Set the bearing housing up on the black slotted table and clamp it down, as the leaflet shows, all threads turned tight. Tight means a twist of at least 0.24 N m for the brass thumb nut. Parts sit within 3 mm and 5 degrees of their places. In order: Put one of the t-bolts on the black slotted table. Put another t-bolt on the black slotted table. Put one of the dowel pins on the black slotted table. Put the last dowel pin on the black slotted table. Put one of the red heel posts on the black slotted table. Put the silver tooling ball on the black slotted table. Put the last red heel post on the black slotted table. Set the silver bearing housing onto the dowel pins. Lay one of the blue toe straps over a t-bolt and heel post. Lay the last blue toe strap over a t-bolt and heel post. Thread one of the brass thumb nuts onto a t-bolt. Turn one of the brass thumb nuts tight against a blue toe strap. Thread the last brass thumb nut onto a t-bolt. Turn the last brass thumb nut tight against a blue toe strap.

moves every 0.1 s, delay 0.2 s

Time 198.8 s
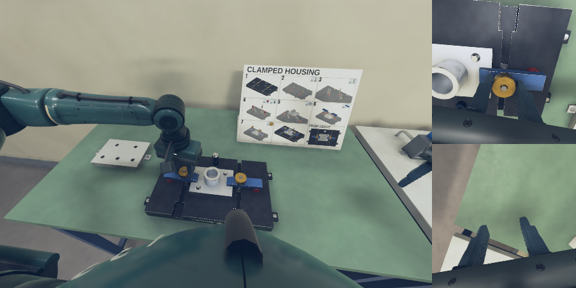C546 R605582289500600500448500585048e632539221 L474606321500600500407500538033e401541309 E507546

hold
hold
L501500500500492500510
L501500500500482500509
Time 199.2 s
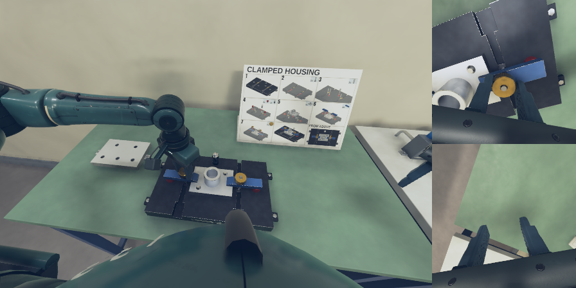C546 R605582289500600500448500585048e632539221 L474606321500600500423501563033e400541309 E507546

Re500501500 L500501500500466500500e500498500
L499501500500452501500
L499500500499445501500
L500499500500444500500
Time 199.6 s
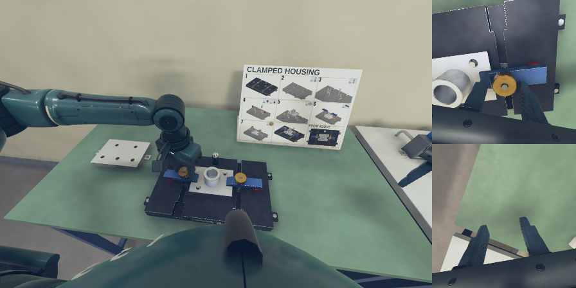C546 R605582289500600500448500585048e632539221 L474606321501600500408501540042e400541309 E507546

L500500500500444500500e499500500
L500501499500444501500
L500500500499443501500
L500500500500444500500e499501500
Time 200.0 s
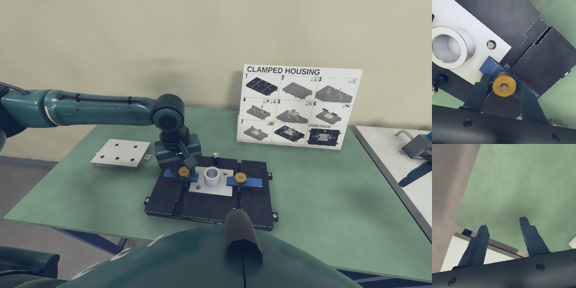C546 R605582289500600500448500585048e632539221 L474606321501600500408501461042e400541309 E507546

L500500500500444500500
L500500500500444501500
L500500500499443501500e501500501
L500500500500444500500
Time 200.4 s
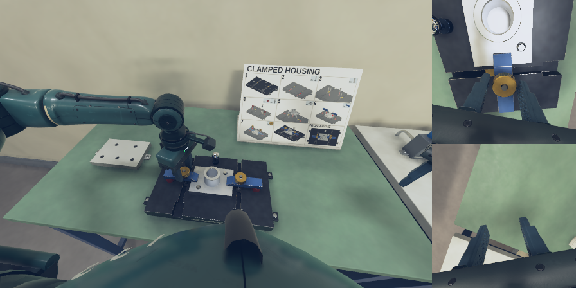C546 R605582289500600500448500585048e632539221 L474605321501600500467500406042e400541309 E507546

L500500500500444500500
L500500500500444500500e501501500
L500500500500444501500
L500500500500444501500
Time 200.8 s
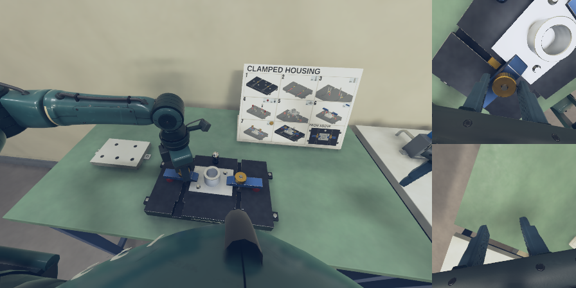C546 R605581289499600500448500585048e632539221 L474605321501600500548499412042e400542309 E507546

L500500500499444500500e501502500
L500500500500444500500
L500500500500443500500
L500500500500444500500e501501500
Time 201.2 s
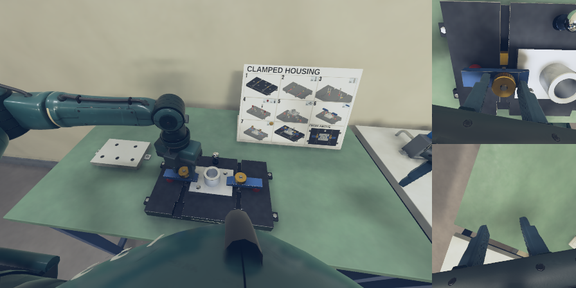C546 R605582289500600500448500585048e632539221 L474605321500600499599499487042e400543309 E507546

L500500500500444501500
L500500500500449501488
L500500500500475500500
L500500500500505499500
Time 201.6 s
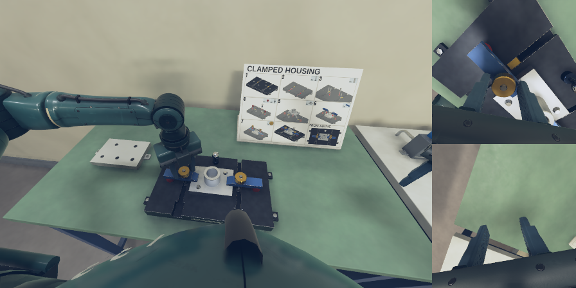C546 R605582289500600500448500585048e632539221 L474605321500600500583500556042e400543309 E507546

L500500500500531499500e500495500
L500500500500548500500
L500500500500555500495
L500500500500556499500
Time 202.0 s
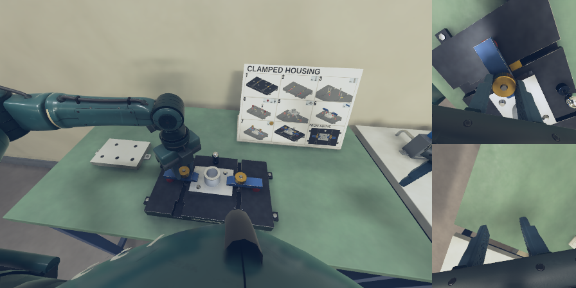C546 R605581289500600500448500585048e632539221 L474605321501600500581500559034e400543309 E507546

L500500500500557499500
L501500500500557500500e500496501
L501500500500556500500
L500500500500556499500
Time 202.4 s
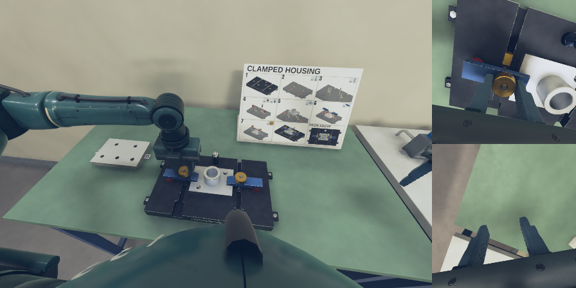C546 R605581289500600500448500585048e632539221 L474605321501600500595499470034e400542309 E507546

L500499500500556499500
L500499500500557499500e500496500
L501499500500557499500
L501499500500556499500
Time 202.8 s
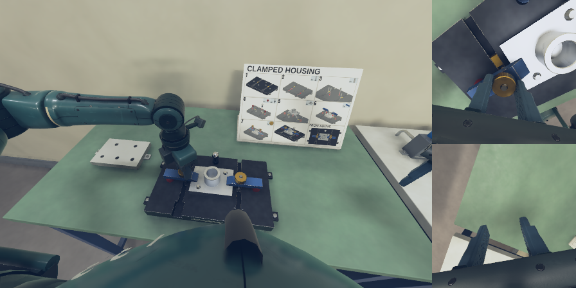C546 R605582289500600500448500585048e632539221 L474605321500600499552499414034e400542309 E507546

L501500500500556499500
L500500500500556499500e500498501
L500499500500556499500
L500499500501556499500
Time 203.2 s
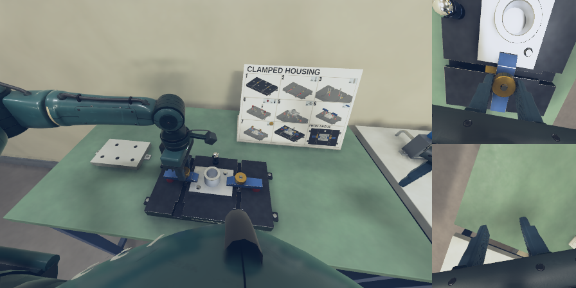C546 R605582289500600500448500585048e632539221 L474606321500600499471499404034e401542309 E507546

L500499500501556499500e499497499
L500499500500557499500
L501499500500557500500
L501499500500556499500
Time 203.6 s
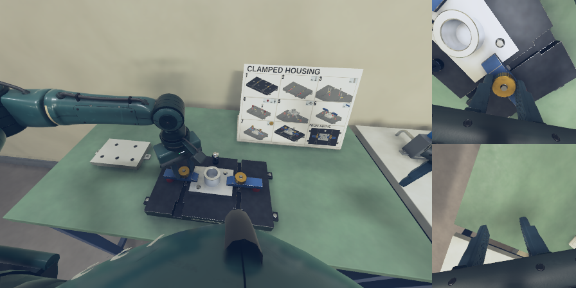C546 R605582289500600500448500585048e632539221 L474605321500600500410500457034e400541309 E507546

L500499500500556499500e498497499
L500499500500552499500
L500499500500533499500
L500499500500513500500
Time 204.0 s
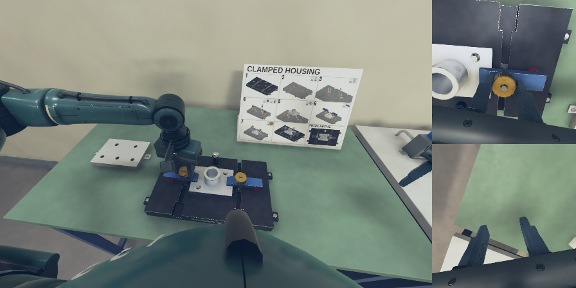C546 R605582289500600500448500585048e632539221 L474606321500600499407500538034e401540309 E507546

hold
hold
L500499500500492500510
L500500500500482500509
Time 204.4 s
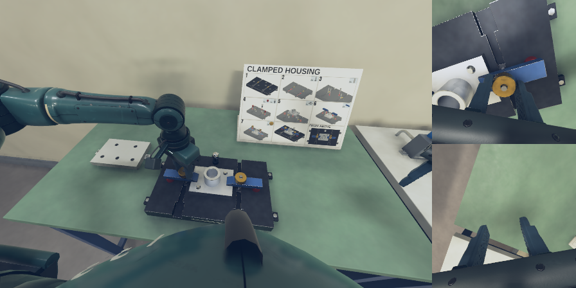C546 R605582289500600500448500585048e632539221 L474606321500600499423500564034e401540309 E507546

L500501500500468500500
L500501500500456500500e501500500
L500500499500451500500
L500500499500450501500
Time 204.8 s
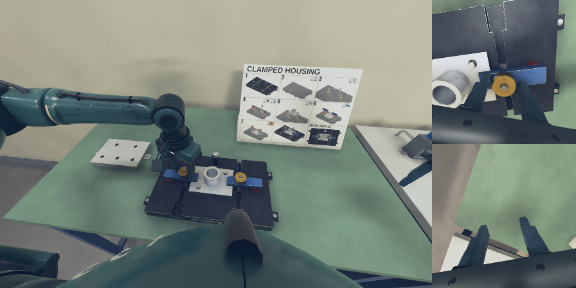C546 R605582289499600500448500585048e632539221 L474606321500600500409500541043e401541309 E507546

L500501500499449501500e500501501
L500500500500449500500
L500500500500449500500
L500500500500449501500e500500501
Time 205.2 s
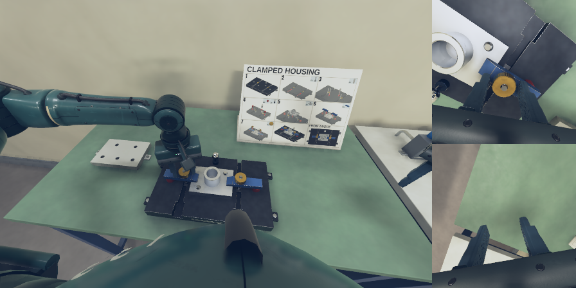C546 R605582289500600500448500585048e632539221 L474606321500600499405500469043e401541309 E507546

L500500500500450501500
L500500500500450500500
L500500500499449500500e499500500
L500500500499449500500
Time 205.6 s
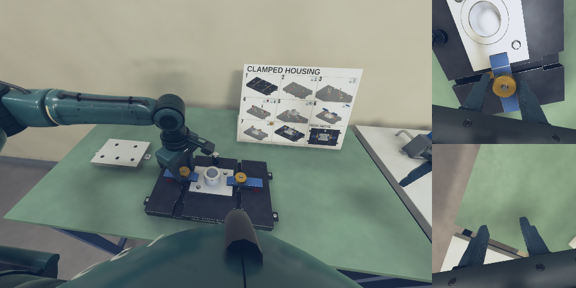C546 R605582289500600500448500585048e632539221 L474606321500600500451500413043e401541309 E507546

L500500500500450501500
L500500500500450501500
L500500500500449500500e501501500
L500500500500449500500
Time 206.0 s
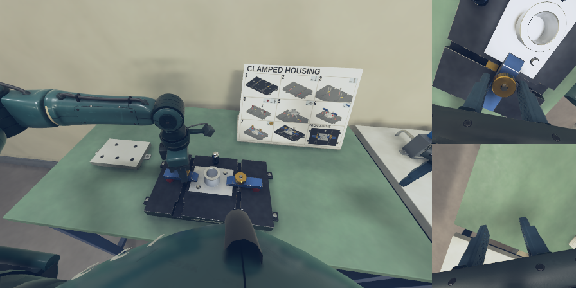C546 R605582289499600500448500585048e632539221 L474606321500600499524499403043e400542309 E507546

L500500500500449501500
L500500500500453501500
L500500500500470500500e500498500
hold
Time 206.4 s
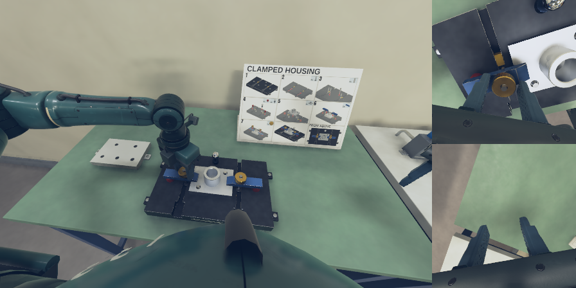C546 R605582289500600500448500585048e632539221 L474605321500600500584500446043e400543309 E507546

hold
L500500500500500500460
L500500500500500500460
L500500500500501500461
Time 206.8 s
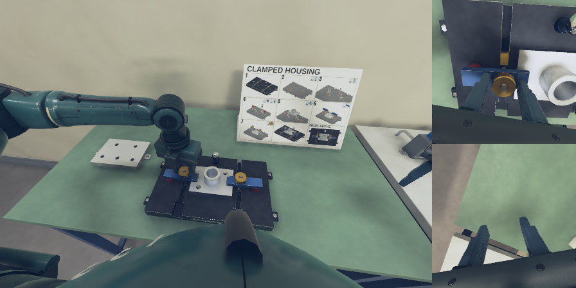C546 R605582289500600500448500585048e632539221 L474606321500600500595500470043e400542309 E507546

hold
L500500500500504500500
L500500500500521500500
L500500500500541500500
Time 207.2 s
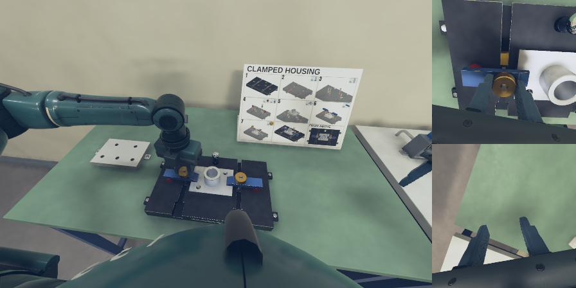C546 R605582289500600500448500585048e632539221 L474606321500600500595500469033e400542309 E507546

L500500500500551499500
L500500500500554499500
L500500500500554499500e502495501
L501500500500553500500
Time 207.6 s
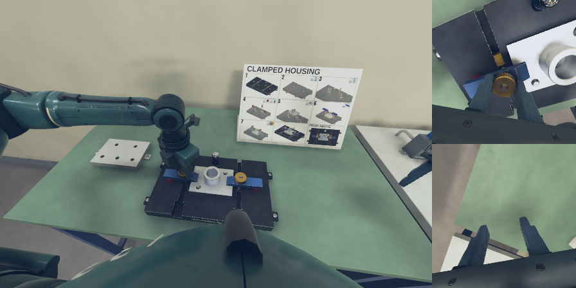C546 R605582289499600500448500585048e632539221 L474606321500600500569499427033e400542309 E507546

L501500500500553500500
L500500500500554499500
L500500500500554499500
L500500500500553499500e500498500
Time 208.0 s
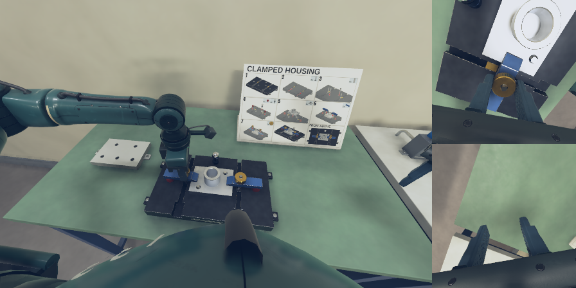C546 R605582289500600500448500585048e632539221 L474605321500600500497500400033e401541309 E507546

L500500500500553499500
L500500501500554499500
L500500501500554499500
L500500501500552499500e501498501
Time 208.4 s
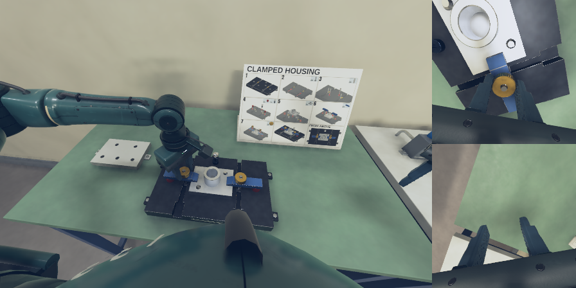C546 R605582289499600500448500585048e632539221 L474606321500600500427500432033e400541309 E507546

L500500501500546500500
L500500500500539500500
L500500500500535499500
L500500500500533499500
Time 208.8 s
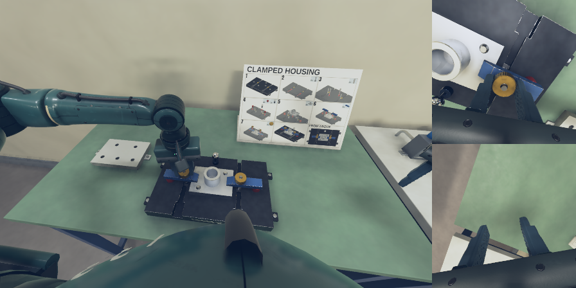C546 R605582289500600500448500585048e632539221 L474606321500600499400500499033e401541309 E507546

L500500500500526499500
L500500500500518499500e500497500
L500500500500513499500
L500500500500512499500
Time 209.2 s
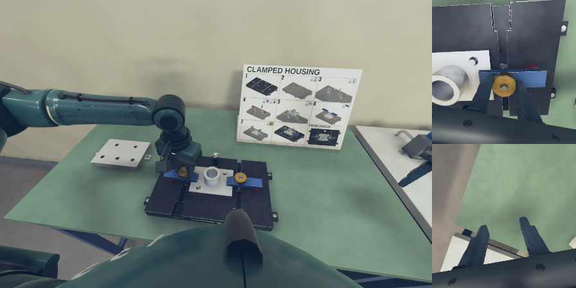C546 R605582289499600500448500585048e632539221 L474606321500600499410500543033e401541309 E507546

L500500500500513499500
L500500500500512499500
L500500500500508500500
hold
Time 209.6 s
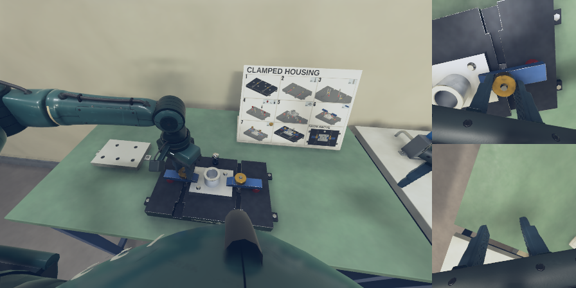C546 R605583289499600500448500585048e632539221 L474607321500600499418500557033e401541309 E507546

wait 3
L500501500
hold
hold
L500501500500502500515
hold
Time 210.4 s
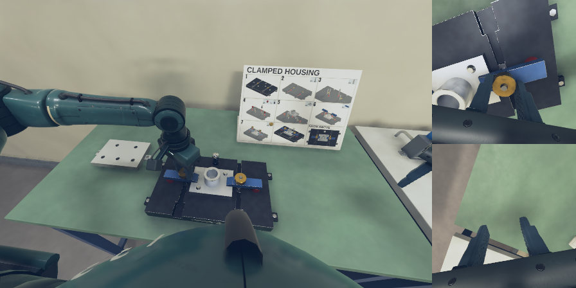C546 R605583289500600500448500585048e632539221 L474607321500600499422500562032e401541309 E507546

hold
hold
hold
hold
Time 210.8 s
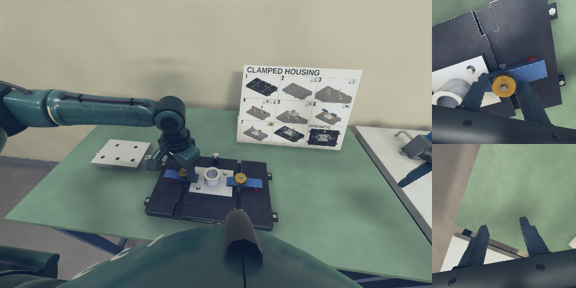C546 R605583289500600500448500585048e632539221 L474607321500600499423500563047e401541309 E507546

L500495500
L500486500
L493477500500497500500
L480472499500491500500
L466472497500484500500
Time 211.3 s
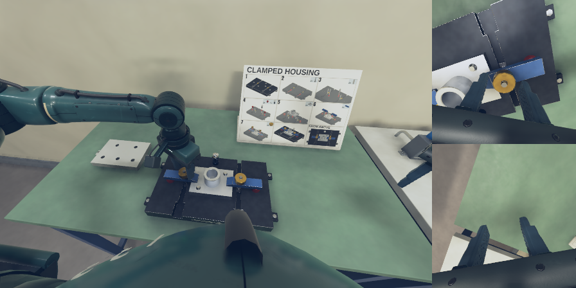C546 R605583289500600500448500585048e632539220 L474603321500600500423500563047e401540309 E507546

L456477496500477500500
L450482496500473500500
L447485496500471500500
L446486496500471500522
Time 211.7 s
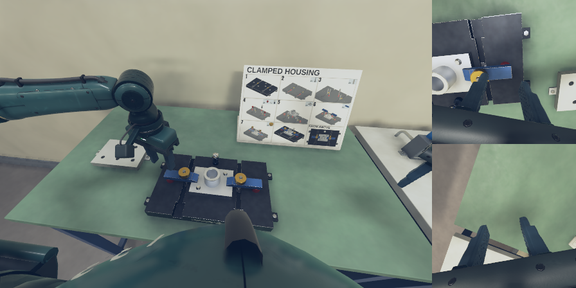C546 R605583289499600500448500585048e632539221 L458592320501600500408501540047e389536300 E507546

L446487496499472501500
L446487496499472501500
L446488496500471501500
L447490496500472501500
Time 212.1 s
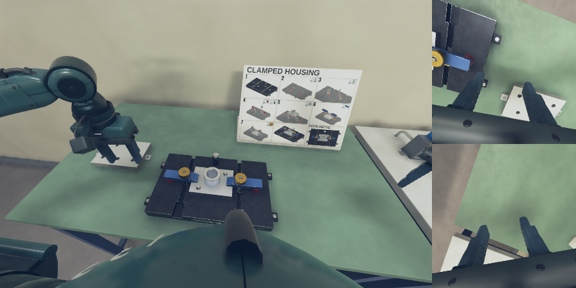C546 R605583289499600500448500585048e632539221 L435586318501600500400501499064e373537280 E507546

L449492496499474501500
L458495497499478501500
L470501498500483501500
L483504499500490501500e498506488
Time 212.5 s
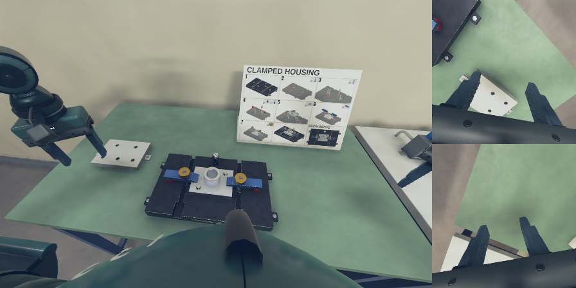C546 R605583289499600500448500585048e632539221 L413582316501600500409501459069e366539261 E507546

hold
L499500500500499500500
hold
hold
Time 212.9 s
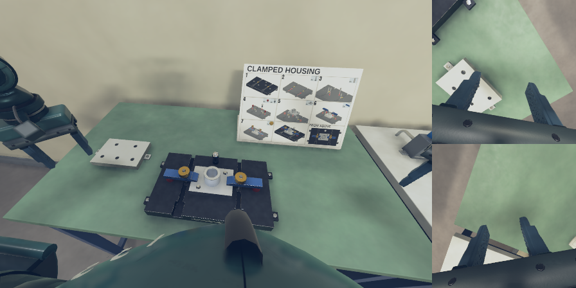C546 R605582289499600500448500585048e632539221 L407582316500600500415500448069e365540255 E507546

hold
hold
hold
hold
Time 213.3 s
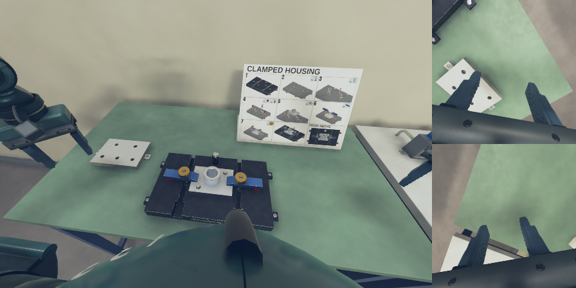C546 R605582289500600500448500585048e632539221 L407582316501600500415500448069e365540255 E507546

hold
hold
hold
hold
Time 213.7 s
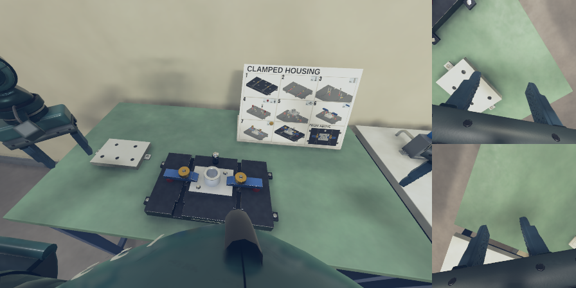C546 R605582289500600500448500585048e632539221 L407582316500600500415500448069e365540255 E507546

done
